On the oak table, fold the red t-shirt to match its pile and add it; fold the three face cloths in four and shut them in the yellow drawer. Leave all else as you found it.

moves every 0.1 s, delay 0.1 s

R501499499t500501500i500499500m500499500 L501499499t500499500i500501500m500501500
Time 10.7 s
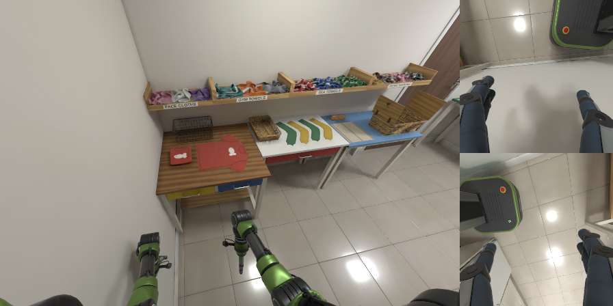C543 R512742323500600500499500600126t500425646i512574647m488574647e544659265 L412761305500600500501500400126t500575645i512426647m488426647e439662253 E499543

R502499499500502500500t500509500i500491500m500491500 L502499499500498500500t500491500i500509500m500509500
R504499499500504500500t500512500i500488500m500488500 L504499500500496500500t500488500i500512500m500512500
R507500499500508500500t500511500i500489500m500489500 L507498501500492500500t500489500i500511500m500511500
R510499499500512500500t500510499i500490499m500490499 L510498503500488500500t500489500i500511500m500511500
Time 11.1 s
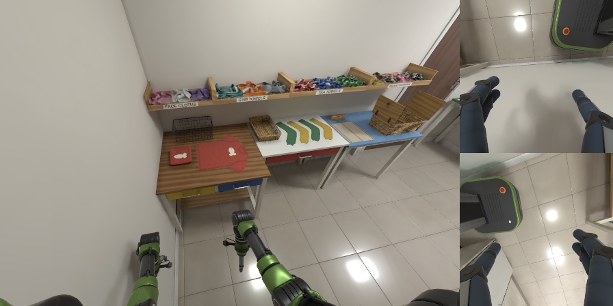C543 R513742323500600500502500600112t500434646i512564647m488564647e545659265 L412761305500600500504500400113t500566646i512436647m488436647e439662253 E499543

R512499499500516500500t500511500i500489500m500489500 L514497504500484500500t500489500i500511500m500511500
R514498499500518500500t500511500i500489500m500489500 L516496504500482500500t500489500i500511500m500511500
R515498499500520500500t500512500i500488500m500488500 L516495504500480500500t500489500i500511500m500511500
R515497498500520500500t500511500i500489500m500489500 L516494503500480500500t500489500i500511500m500511500
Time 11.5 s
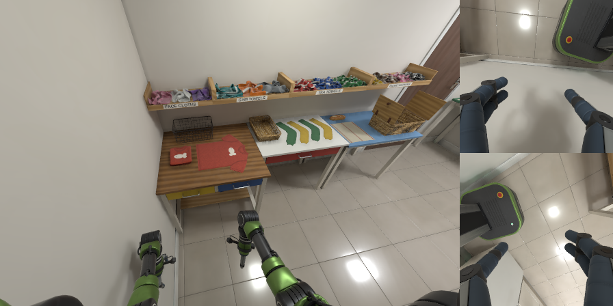C543 R517742323500600500521500598088t500447646i512552647m488552647e547660262 L417760307500600500523500403088t500553646i512448647m488448647e439661253 E499543

R514496499501520500500t500511500i500489500m500489500 L516493503500480500500t500489500i500511500m500511500
R515496498501520500500t500504500i500497500m500497500 L516493503500480500500t500500499i500500499m500500499
R515496498500521500500t500515498i500489499m500489499 L514492504501479500500t500491499i500507499m500507499
R515495498500521500500t500502500i500498500m500498500 L514492504501479499500t500496500i500504500m500504500
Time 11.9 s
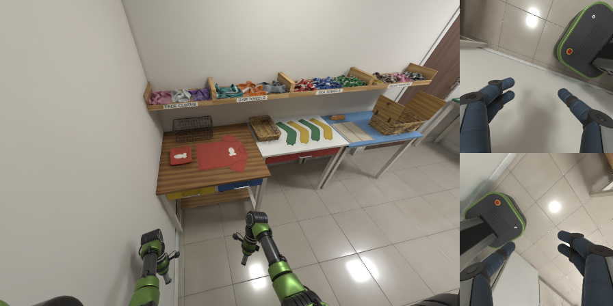C543 R522741322500600500545500589068t500457646i512542647m488542647e550661258 L422758308499600499546500411071t500545646i512456647m488456647e440662252 E499543

R514495498500520500500t500514498i500488499m500488499 L514491503501480499500t500489499i500508500m500508500
R514495498500520500500t500497500i500501500m500501500 L513491503500480499500t500478496i500518498m500518498
R514495498500520500500i500501500m500501500 L512490503500480500500t500494500i500505500m500505500
R514494498500520500500t500494501 L511490503500480500500t500506501i500497500m500497500
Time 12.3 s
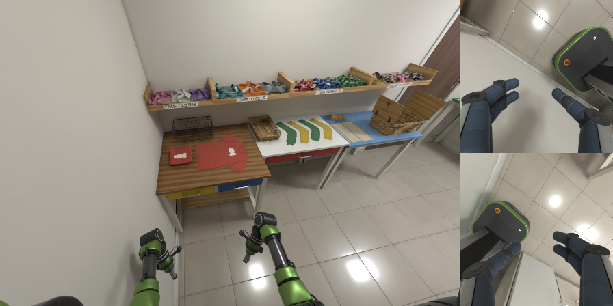C543 R527739322500600500566500575052t500466645i512535646m488535646e552662253 L427755310500600500567500426043t500529644i512468646m488468646e441662249 E499543

R514494498501520500500 L511490502500480500500
R514494498501520500500 L510490501500480500500
R514494497500520500500 L508489501500480500500t500503500
R513493497500520500500 L507489501501480500500
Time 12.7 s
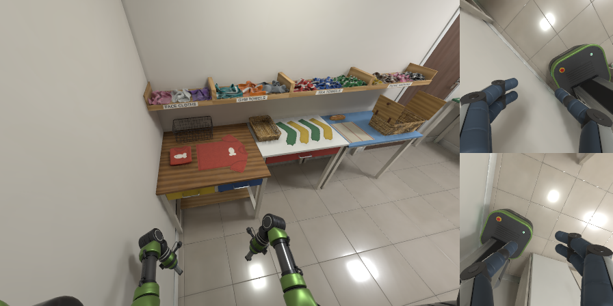C543 R532737322500600500582500557060t500461646i512538647m488538647e554662248 L431751311499600499583500445059t500539646i512463646m488463646e442662246 E499543

R513493497500520500500 L506489501501479500500
R512493497500520500500 L505488500501480499500
R513493497500521500500 L504488500500480499500
R513492497500521500500 L504487500500480500500
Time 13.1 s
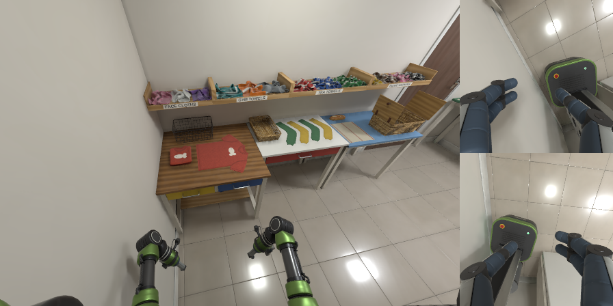C543 R536735321500600500594500535060t500461646i512538647m488538647e554663243 L433747311500600500594500467060t500539645i512462646m488462646e443663241 E499543

R513491497501520500500 L504486500500479500500
R512490497501520499500 L504485500500480500500
R512489496500520500500 L503484500501480500500
R512488496500520500500 L503484500501480500500
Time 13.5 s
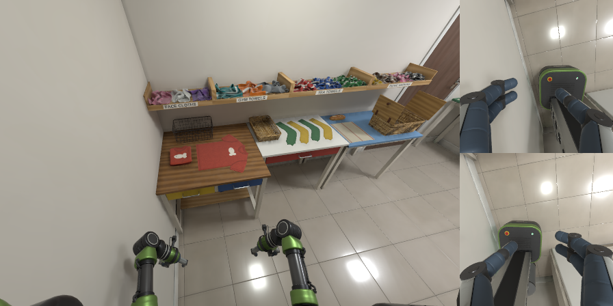C543 R541732320500600500599500511060t500461646i512538647m488538647e554663238 L434742312500600500600500491060t500539645i512462646m488462646e445663236 E499543

R512487496500520500500 L503482500500480500500
R512487496500520500500 L503482499500480500500
R512486496500520500500 L503480500500480500500
R512485496500520500500 L503480499500479500500
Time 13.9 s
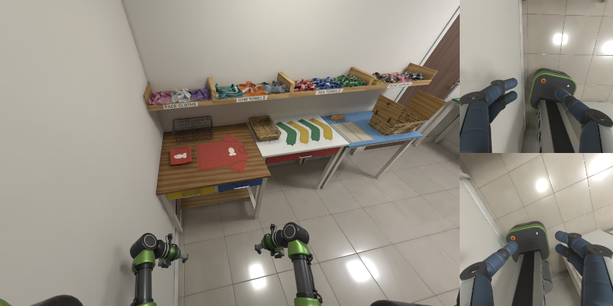C543 R545727319500600500599500486060t500461646i512538647m488538647e554662232 L435736312500600500599500516060t500539645i512462646m488462646e447662231 E499543

R512484496500520499500 L503479500500479500500
R512483496500520499500 L503478499500480500500
R512483495500521500500 L503477499501480500500
R512482495501521500500 L502477499501480500500
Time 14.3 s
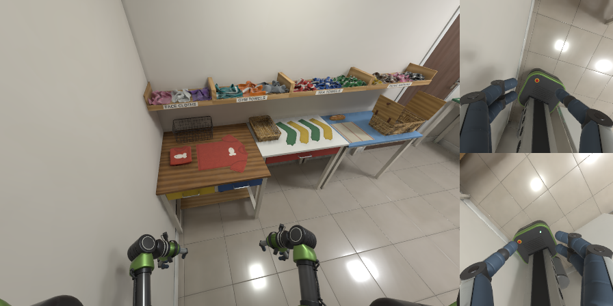C543 R549722318500600500592500462060t500461646i512538647m488538647e552662227 L436729312500600499591500540060t500539645i512462646m488462646e449662226 E499543

R512481494500520500500 L502476499501480500500
R511480495500520499500 L502475499500480500500
R511480495500520500500 L502474499500480500500
R511480495500520500500 L502474499500480500500
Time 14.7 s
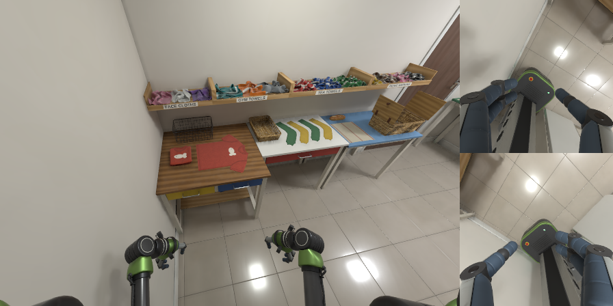C543 R553715317500600500580500440060t500461646i512538647m488538647e551661222 L436720312500600500579500562060t500539645i512462646m488462646e451661221 E499543

R511480495501520500500 L502473499500480500500
R511479495500520499500 L501473499500479500500
R511478495500520499500 L501472498500479500500
R511478494500520500500 L501472498500480500500
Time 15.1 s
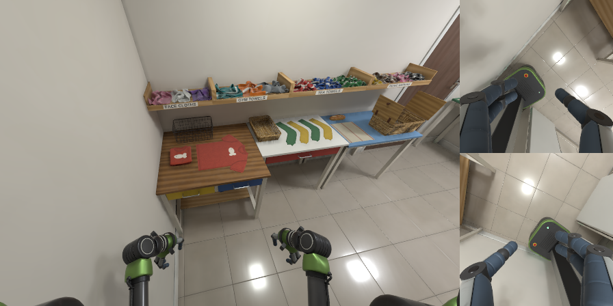C543 R557708315500600500563500422060t500461646i512538647m488538647e549660218 L437711312500600500561500579060t500539645i512462646m488462646e451660216 E499543

R510479494500520500500 L501472498500481500500
R510480495500518500500 L501474498500482500500
R508482496500515499500 L500478499500485500500
R506486496500512499500 L500482499501488500500
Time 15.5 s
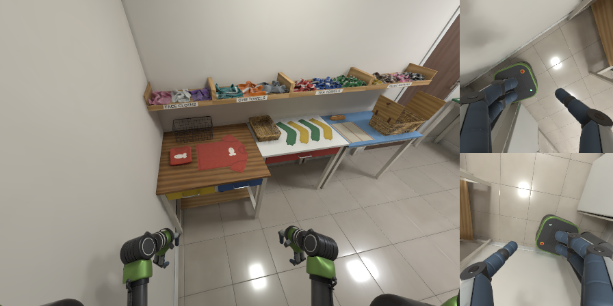C543 R561701314500600500543500410060t500461646i512538647m488538647e548659216 L437701312500600500541500591060t500539645i512462646m488462646e451659213 E499543

R503491497500508500500 L500488499500492500500
hold
R501498499
hold
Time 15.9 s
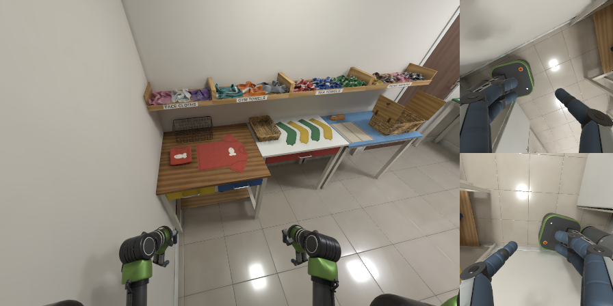C543 R562698313500600500534500406060t500461646i512538647m488538647e548659214 L437698312500600500532500595060t500539645i512462646m488462646e450659213 E499543

L500500500
hold
B503500501
B511499505
B523498510
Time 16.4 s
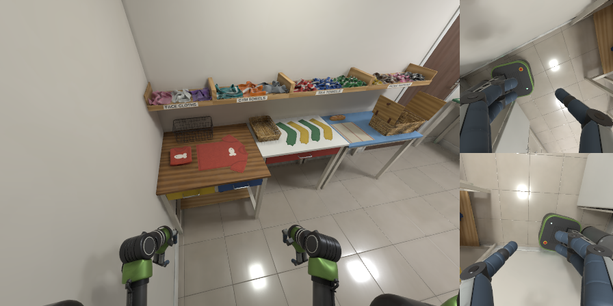C543 R562698314500600500535500406060t500461646i512538647m488538647e548659215 L437698312500600500532500595060t500539645i512462646m488462646e450659213 E499543

B534497515
B543496519
B550496523
B556496525
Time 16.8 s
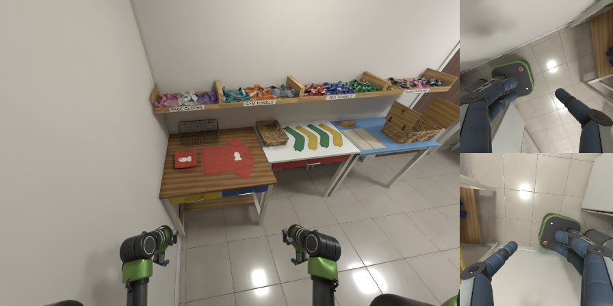C542 R564693319500600500536500407060t500461646i512538647m488538647e551654218 L439693316500600500530500595060t500539645i512462646m488462646e453654215 E499543

B558496525
R499499499 B557495525
B555496525
B551496523
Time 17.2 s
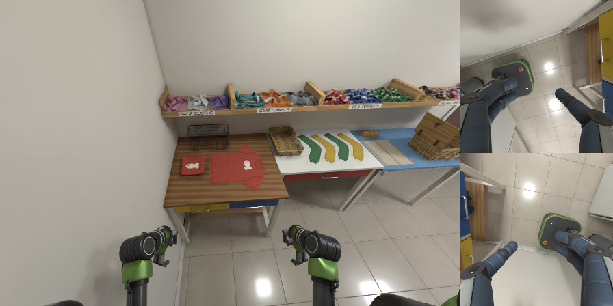C543 R564691320500600500536500407060t500461646i512538647m488538647e550652217 L439691317500600500531500595060t500539645i512462646m488462646e453652215 E499543

B544496520
B536497516
B526498512
B515499507
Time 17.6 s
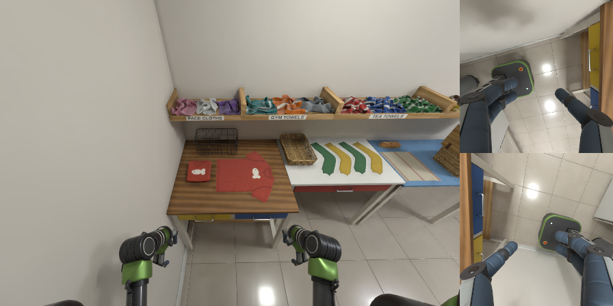C543 R564699312500600500535500406060t500461646i512538647m488538647e550659211 L439698310500600499531501595060t500539645i512462646m488462646e452659208 E499543

B506499503
B505498500
B512497500
B521495500
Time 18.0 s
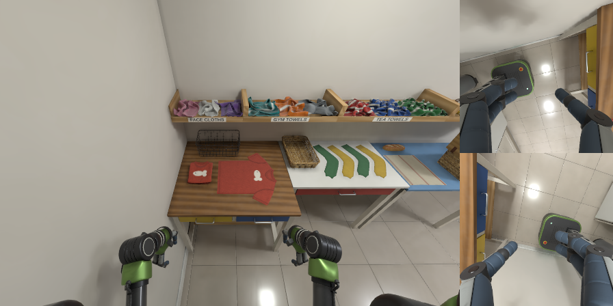C543 R565695318500600500534500406060t500461646i512538647m488538647e550657220 L440696317501600500532500595060t500539645i512462646m488462646e453657218 E499543

B529493500
B536491500
B542489501
B547488501
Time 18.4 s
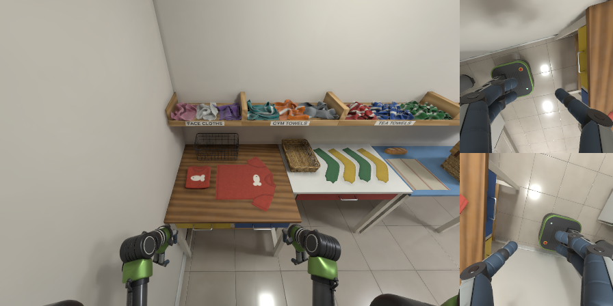C542 R564695319500600500535500406060t500461646i512538647m488538647e550656218 L439695316500600500531500595060t500539645i512462646m488462646e452656215 E499543

B551487501
B555486501
B558485501
B561484501
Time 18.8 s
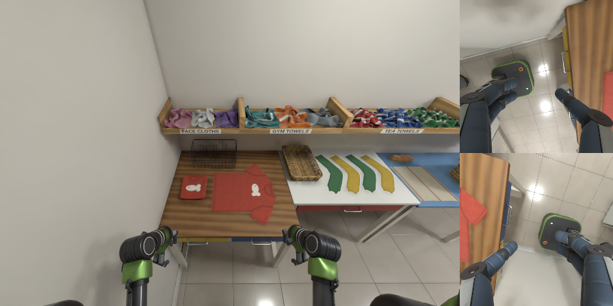C544 R563697317500600500535500406060t500461646i512538647m488538647e548658216 L438697315500600500532500595060t500539645i512462646m488462646e451658214 E499543

B563484501
B563484501
B562484501
B560485501
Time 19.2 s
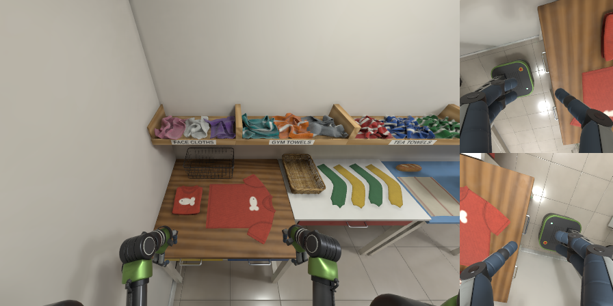C543 R563697315500600500534500406060t500461646i512538647m488538647e547658212 L438697314500600500532500595060t500539645i512462646m488462646e450658211 E499543

B558486501
B555486501
B550487501
B545488501
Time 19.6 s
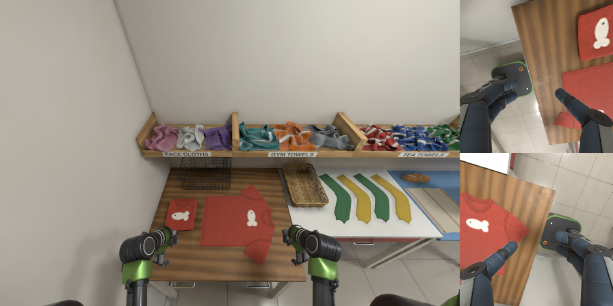C543 R562697317500600500534500406060t500461646i512538647m488538647e546658216 L437697316500600500532500595060t500539645i512462646m488462646e449658214 E499543

B540490500
B533491500
B526493500
B519495501
